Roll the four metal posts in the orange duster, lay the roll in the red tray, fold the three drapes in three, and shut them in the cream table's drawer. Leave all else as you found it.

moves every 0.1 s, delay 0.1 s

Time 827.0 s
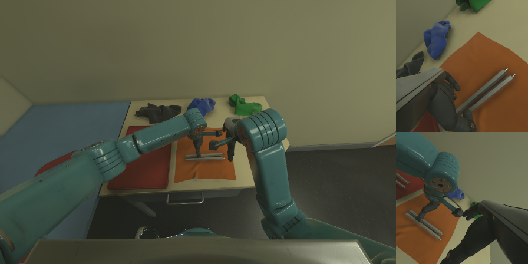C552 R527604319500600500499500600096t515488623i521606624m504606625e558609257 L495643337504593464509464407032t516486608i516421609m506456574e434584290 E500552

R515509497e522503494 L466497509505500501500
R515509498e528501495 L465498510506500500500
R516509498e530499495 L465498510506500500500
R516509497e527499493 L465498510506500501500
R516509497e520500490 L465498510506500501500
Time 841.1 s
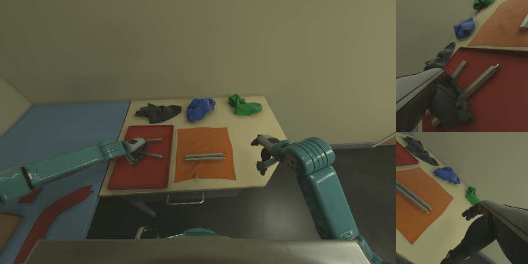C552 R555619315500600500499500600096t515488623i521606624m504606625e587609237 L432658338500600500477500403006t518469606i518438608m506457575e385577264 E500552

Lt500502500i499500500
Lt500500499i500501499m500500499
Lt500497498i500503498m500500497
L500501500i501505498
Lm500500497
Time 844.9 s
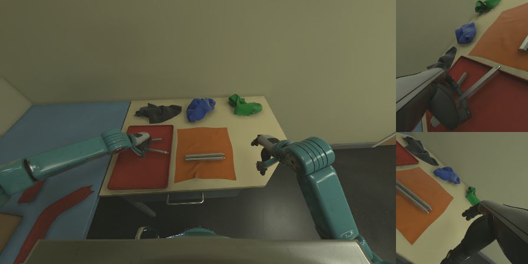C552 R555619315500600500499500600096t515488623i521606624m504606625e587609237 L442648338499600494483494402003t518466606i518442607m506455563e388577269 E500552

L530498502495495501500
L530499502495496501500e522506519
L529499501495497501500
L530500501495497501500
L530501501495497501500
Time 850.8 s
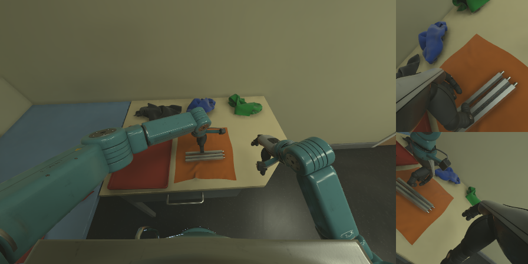C552 R555619315500600500499500600096t515488623i521606624m504606625e587609237 L501645341503593463508463408014t517474607i517433607m506456574e442576296 E500552

L474493504505500501500
L470496506505500501500
L466498507506500500500e467497498
L464500507506500500500e466496496
L463500507506499501500
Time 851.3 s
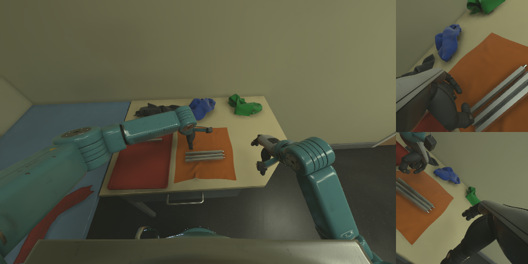C552 R555619315500600500499500600096t515488623i521606624m504606625e587609237 L487643344502596472509472404014t517474607i517433607m506456574e425575294 E500552

L463501507505499501500
L464501507506500500500
L464501507506500500500
L463501507506500501500
L463500508506500501500
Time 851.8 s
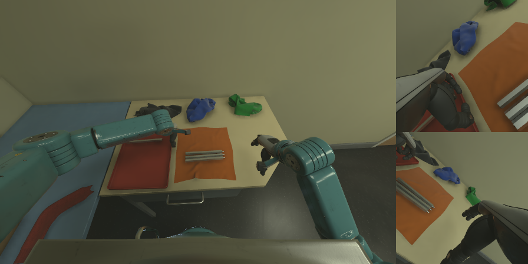C552 R555619315500600500499500600096t515488623i521606624m504606625e587609237 L467644348502598483510483402014t517474607i517433607m506456574e410575289 E500552

L463500508506500500500e474494490
L464501507506500500500e476493489
L464501507506500501500
L464501507506499501500
L467503506505499500500
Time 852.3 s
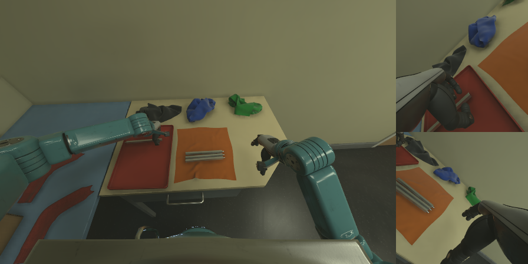C552 R555619315500600500499500600096t515488623i521606624m504606625e587609237 L446644353500600495510495401014t517474607i517433607m506456574e397572282 E500552

L470504506504500500500
L474506505503500501500
L478508504502500501500
L483510503501500500500
L487510503
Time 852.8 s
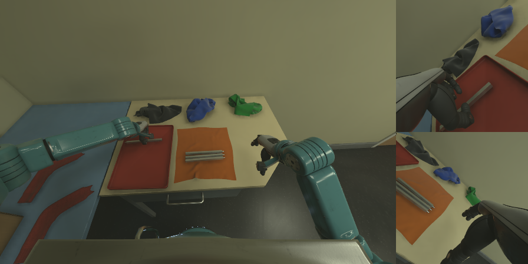C552 R555619315500600500499500600096t515488623i521606624m504606625e587609237 L434647355500600500510500401014t517474607i517433607m506456574e392572278 E500552

L490509502
L492507501
L494505500
L496503500
hold
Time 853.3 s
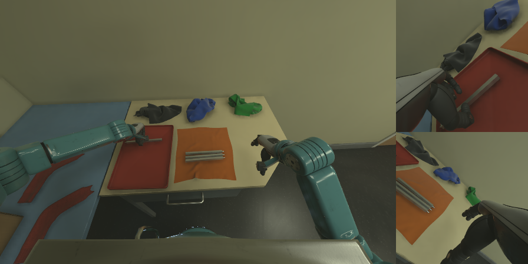C552 R555619315500600500499500600096t515488623i521606624m504606625e587609237 L429651356500600500510500401014t517474607i517433607m506456574e392573277 E500552

hold
hold
L500501500
L500503500
L501505500
L501505500
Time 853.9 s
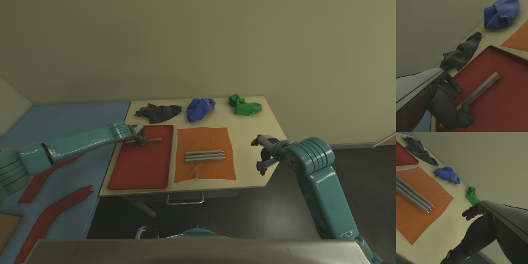C552 R555619315500600500499500600096t515488623i521606624m504606625e587609237 L429653356500600500510500401014t517474607i517433607m506456574e393574277 E500552

L500505501
L500506501e502500502
L500506500
L500505500501500500500
L500505500
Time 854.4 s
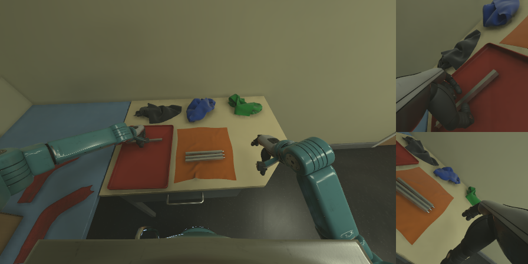C552 R555619315500600500499500600096t515488623i521606624m504606625e587609237 L429655356500600500510500401014t517474607i517433607m506456574e394574277 E500552

L500505500
L500504500
L500503500
L500503500
L500503500
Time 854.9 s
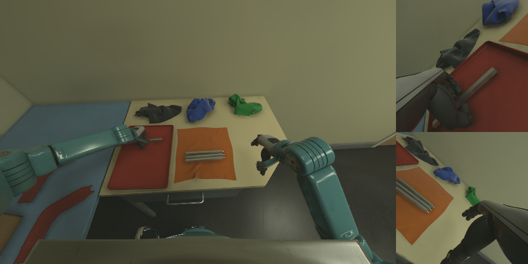C552 R555619315500600500499500600096t515488623i521606624m504606625e587609237 L429657356500600501510501401014t517474607i517433607m506456574e395576277 E500552

L500502500
L500502500
L499503500
L500500500
Li500500501
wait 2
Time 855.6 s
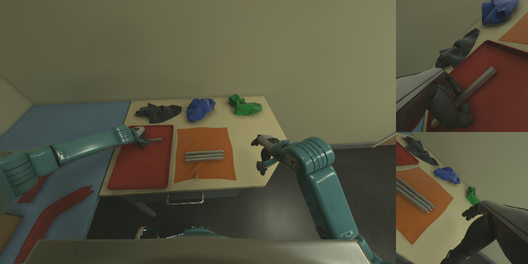C552 R555619315500600500499500600096t515488623i521606624m504606625e587609237 L429658356500600501510501401014t517474607i517433608m506456574e395576278 E500552

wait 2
Lt500497500i500503500
Lt500495500i500505500
hold
Li501505500
L499501500i501505500
Lt501498500i501505500
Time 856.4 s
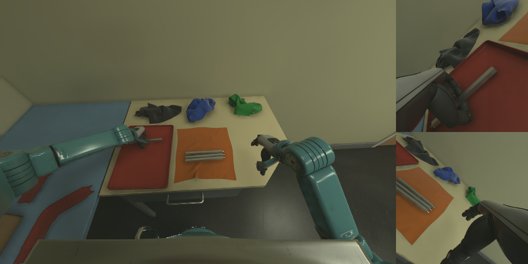C552 R555619315500600500499500600096t515488623i521606624m504606625e587609237 L429658356500600501510501401007t517469607i518438608m506456574e395576277 E500552

Lt501500500i500502500
Lt500500499i500501499
Lt500498498i500503498m500500497
Lt500496497i501504497
Lm500500497
L500501500t500495498i501506498m500500497
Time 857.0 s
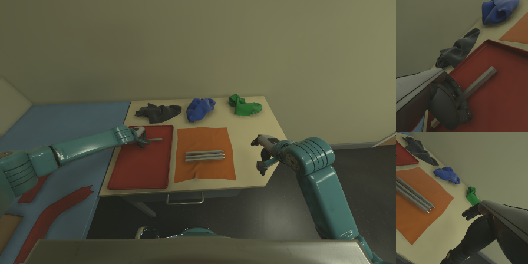C552 R555619315500600500499500600096t515488623i521606624m504606625e587609237 L429658356500600501510501401004t518467605i519441607m506456571e395576277 E500552

L501501500m500500497
Lm500500497
Lm500500497
hold
Lm500500497
hold
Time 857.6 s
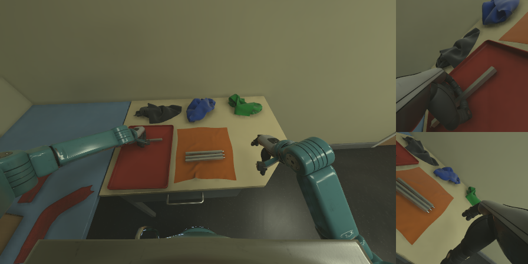C552 R555619315500600500499500600096t515488623i521606624m504606625e587609237 L429658356500600501510501401003t518467606i518441607m507456566e395576277 E500552

Lm500500497
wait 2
L500499500
L500497499
L500495500
L500492500
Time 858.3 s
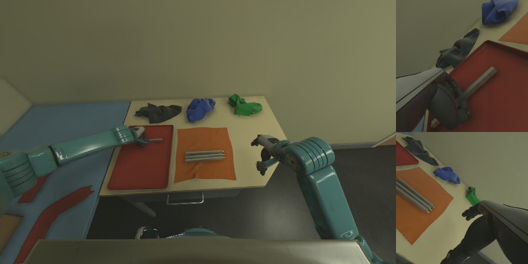C552 R555619315500600500499500600096t515488623i521606624m504606625e587609237 L429657356500600501510501401003t518467606i518441608m507456563e394575277 E500552

L501491500
L501490499
L501490499
L500491500
L500491500
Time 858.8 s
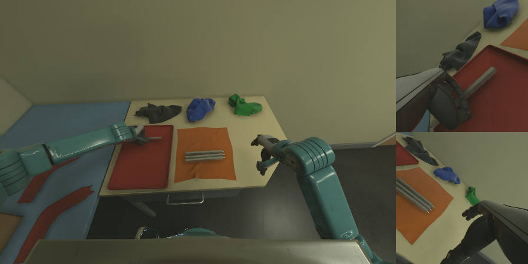C552 R555619315500600500499500600096t515488623i521606624m504606625e587609237 L429652355500600501510501401003t518467606i518441608m507456563e392573277 E500552

L500491500
L500493500
L501495500
hold
hold
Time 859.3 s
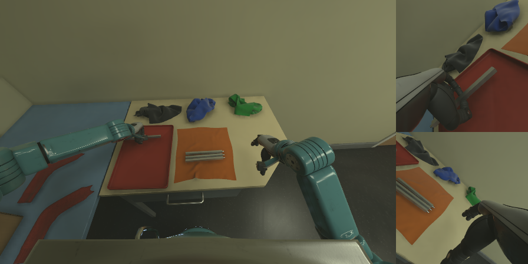C552 R555619315500600500499500600096t515488623i521606624m504606625e587609237 L429649355500600501510501401003t518467606i518441608m507456563e391572277 E500552

hold
L502500499
L505499498499500500500
L511499497
L515498497499501500500
L521498496498501500500
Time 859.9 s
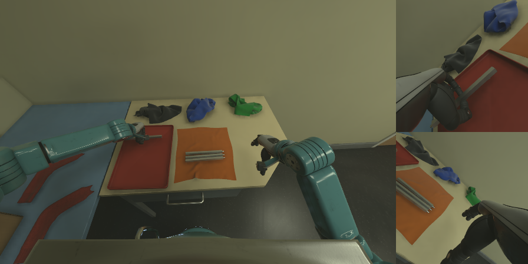C552 R555619315500600500499500600096t515488623i521606624m504606625e587609237 L433649354500600499510499400003t518467606i518441608m507456563e392573277 E500552

L524497495497501500500
L527497494497501499500e510500509
L528497494497501499500
L528498494498501500500
L528499493497500500500
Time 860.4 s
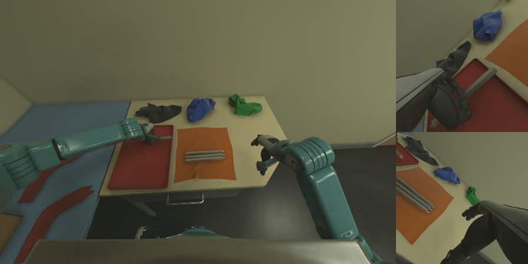C552 R555619315500600500499500600096t515488623i521606624m504606625e587609237 L446647352501600495508495400003t518467606i518441608m507456563e398574282 E500552

L528500493497500500500
L529500494497501500500
L529500494497501500500
L528500494
L528501494498500500500e518502509
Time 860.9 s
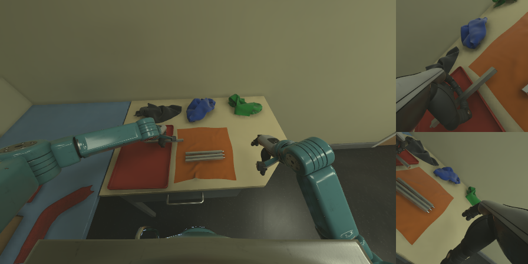C552 R555619315500600500499500600096t515488623i521606624m504606625e587609237 L461647348501599490507490401003t518467606i518441608m507456563e407577286 E500552

L528501494497500500500
L528500494497500500500
L528501494497500499500
L528501494497500499500t499497499m500499499
L529501493497501500500
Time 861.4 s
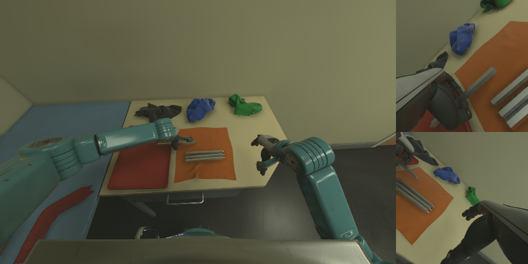C552 R555619315500600500499500600096t515488623i521606624m504606625e587609237 L478648345502599484507484402003t518467606i518441608m507456563e418579290 E500552

L529501493
L529501493498500500500t500495498i501507497
L528500494497500500500e524500506
L528500494497500500500e524499505
L527500494497500500500e524500503
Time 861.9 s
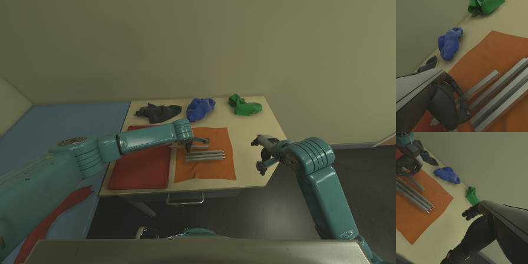C552 R555619315500600500499500600096t515488623i521606624m504606625e587609237 L491648341501598480507480402003t517467607i518443607m507455562e431580293 E500552

L526501494e523501502
L522501496498501499500e520500501
L517500497
L512499497499500500500
L508500498
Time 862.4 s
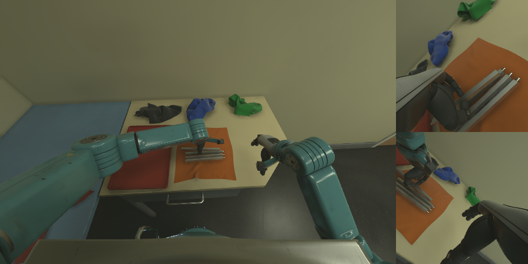C552 R555620315500600500499500600096t515488623i521606624m504606625e587609237 L503649339502597476506476403003t517467607i518443607m507455562e440580293 E500552

hold
hold
hold
L500500499
L500501499501499500500
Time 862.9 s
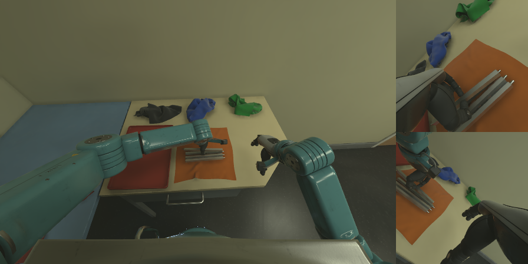C552 R555620315500600500499500600096t515488623i521606624m504606625e587609237 L505649339501597476506476403003t517467607i518443607m507455562e441580293 E500552

L500502499503499500500
L500503499505498500500
L500503498506497500500
L501503498507497500500
L501503498507498501500t501494497
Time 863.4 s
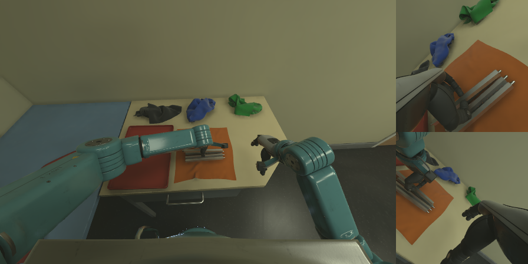C552 R555619315500600500499500600096t515488623i521606624m504606625e587609237 L505651338502599485510485402003t517467607i518443607m507455562e441582292 E500552

L501504498506498501500
L501504498506498500500
L501503498506498500500
L500502499504498501500
L500502499502499501500
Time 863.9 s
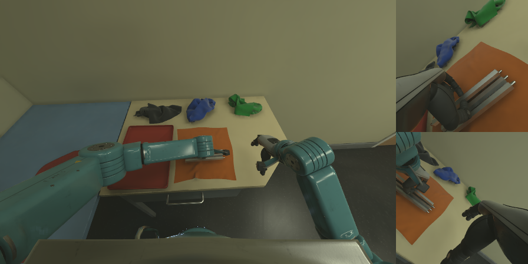C552 R555619315500600500499500600096t515488623i521606624m504606625e587609237 L505652338501600495514495401003t517467607i518443608m507455562e441585290 E500552

L500503500501499500500
L500503500
L500502500
L500502500
L500502500
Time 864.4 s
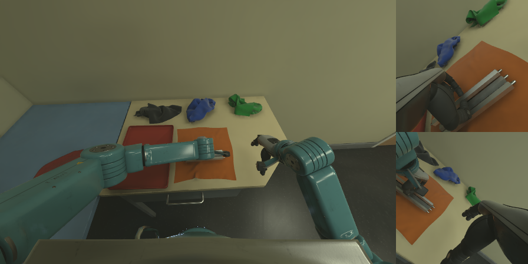C552 R555619315500600500499500600096t515488623i521606624m504606625e587609237 L505654338501600496515496401003t517467607i518443608m507455562e442585289 E500552

L500502500
L501502500
L501502500
L500502500
hold
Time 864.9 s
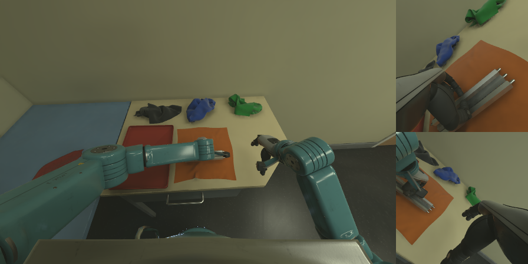C552 R555620315500600500499500600096t515488623i521606624m504606625e587609237 L505655338501600496515496401003t517467607i518443608m507455562e442586289 E500552

L500502500
L500502500
L500500500
hold
hold
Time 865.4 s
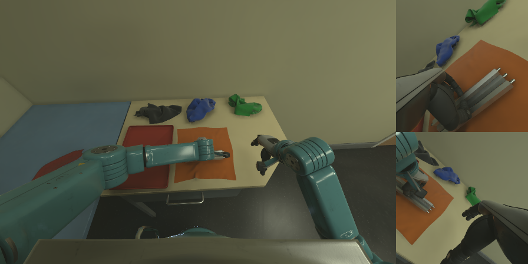C552 R555620315500600500499500600096t515488623i521606624m504606625e587609237 L505655338501600496515496401003t517467607i518443607m507455562e442586289 E500552

hold
hold
hold
Lt501495498i501505498
L500500499t500498499i500502499
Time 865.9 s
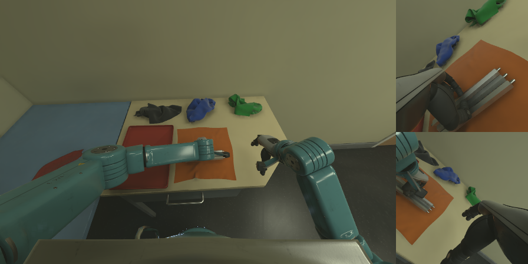C552 R555620315500600500499500600096t515488623i521606624m504606625e587609237 L505655338501600496515496401003t517467607i518442607m507455562e442586289 E500552

Lt500501500i500499500
hold
L500500500t500502500i500499500
Lt500503500i500498500
Lt500505501i500496500
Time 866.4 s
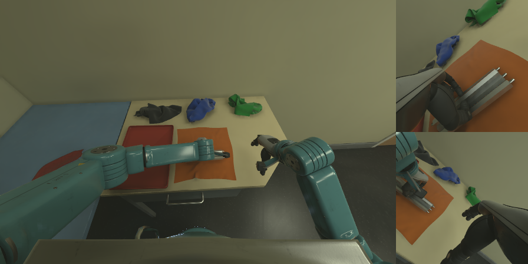C552 R555619315500600500499500600096t515488623i521606624m504606625e587609237 L505655338501600496515496401006t517469607i518441608m507455562e442586289 E500552

Lt500507500i499489500m500501505
Lt500504499i498489499m500501506
Li498492500m500499507
Li499497500m500500506
L500499500i500501501m500500505
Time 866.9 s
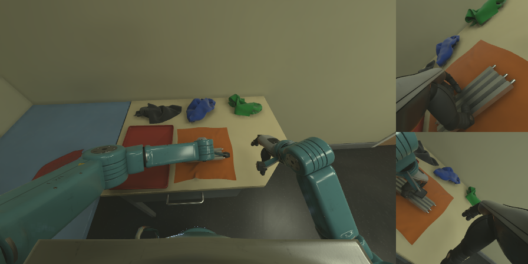C552 R555619315500600500499500600096t515488623i521606624m504606625e587609237 L505655338501600496515496401017t517475606i517429607m507455570e442586289 E500552

Li500502500m500501504
L499499500i500502500
L500498500
Lm500500501
hold
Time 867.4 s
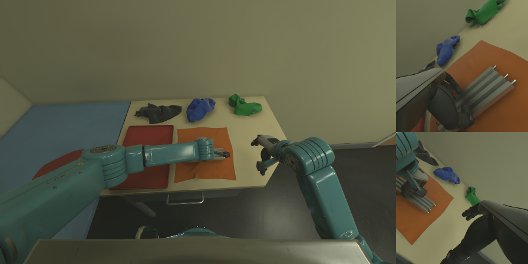C552 R555619315500600500499500600096t515488623i521606624m504606625e587609237 L505654338501600496515496401016t517475606i517431607m507456574e442586289 E500552

L500499500
hold
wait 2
R500501500t500504501i500497501m500496500 L500499500t500505500i500496500
R499502500t500509501i500491501m500491500 L499496500t499509501i499492500
R498504500t500511501i500489501m500488500 L499492500500501500500
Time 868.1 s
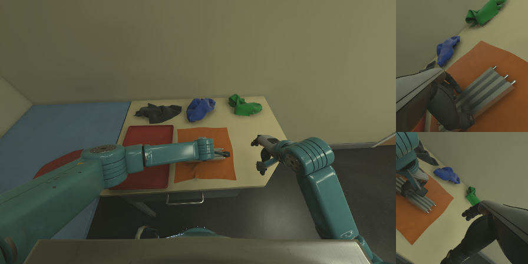C552 R555620315500600500499500600095t515492624i521602625m504603625e587609237 L505653338501600496515496401021t517478606i517428608m507456574e441586289 E500552

R497505500t500513500i500488500m500488500 L498489499
R496507500t500512500i500489500m500488500 L498486498501501501500
R495509500t500512500i500489500m500488500 L497484497501502501500
R493510500t500513500i500488500m500488500 L494484495500502500500
R491510500t500506500i500490500m500490500 L491486493500502500500
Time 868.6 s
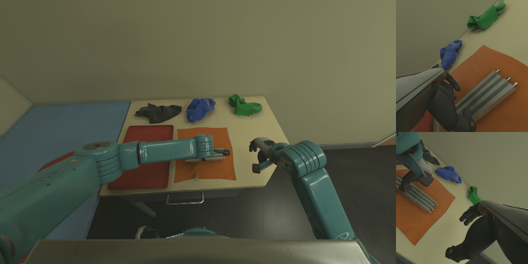C552 R552624315500600500499500600054t515512624i521581626m504582625e586610235 L503645336501600497511497401028t516483607i516423608m507456574e437584291 E500552

R489510501t500504500i500495500m500495500 L488490489500502500500
R487511501t500503500i500497500m500496500 L486493487500502500500
R486511501m500498500 L484495484501502500500e479498498
R485510501t500505499i500495499m500497499 L482496483501502501500
R485510501t500501500i500499500m500499500 L481496483500502501500
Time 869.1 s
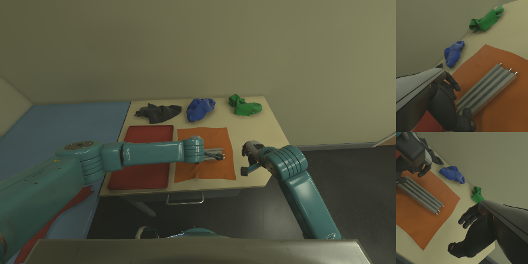C552 R546630315500600500499500600045t515516624i521576625m504577625e581611235 L496642329500600499508499400029t516483607i516423608m507456574e426583290 E500552

R484510501 L482497483500503500500
R484510501m500501500 L482496483
R484510501i500501500 L482496483500502500500
R486510501 L482497483501502500500
R486510501 L483497484501502501500
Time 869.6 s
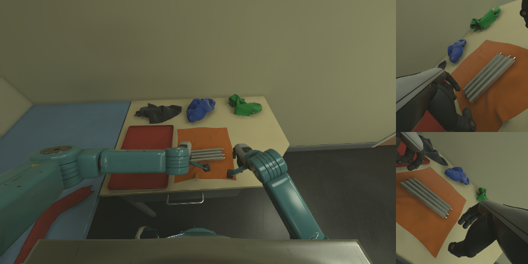C552 R537636316500600500499500600045t515516624i521577625m504577625e576613234 L485640319500600500503500400029t516483607i516423608m507456574e414583285 E500552

R488509500 L485498486500502501500e484496496
R490507500 L488498489500502500500
R493504501 L492498493
R496502500 L496499495
R498502500 L498500498
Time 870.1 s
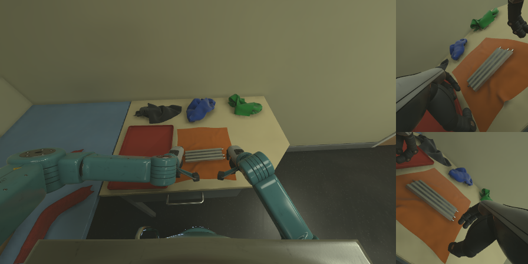C552 R533638316500600500499500600045t515516624i521577625m504577625e572613234 L481638314500600501501501400029t516483607i516423608m507456574e408581283 E500552

hold
R500500500
L500500500
hold
Lt501502503i500497505m499500504
Lt502509512i500488514m499499520
Lt501519516i502478516m498478542
